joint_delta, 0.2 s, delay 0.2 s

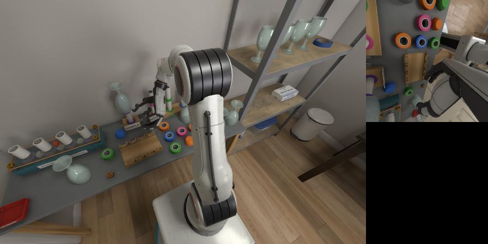R joints 9 22 98 -2 105 77, 559 105 209, 16 87 -46, -70 -23 -67, 79, tips 21 16 177, 34 116 178, 9 117 178, -14 57 94, -30 55 84. Torso joints 461. Base. Camera 11 122 763, 58 -28 -76, -44 -90 0

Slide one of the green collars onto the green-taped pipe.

R415501475411481479499t500500500i500500500m500500500r500500500l500500500 B500500500
